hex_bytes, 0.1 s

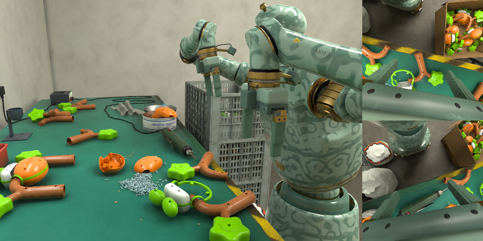R 115 162 984, 17 98 -13, 14 -15 -98, 110. L 173 202 583, 1 100 0, 26 0 -97, 110. Camera 363, 0 26 97, 100 0 0

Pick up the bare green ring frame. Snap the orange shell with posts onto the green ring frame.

7BC8BF82869C8ED8BB0007AE7EA8138168147CC000
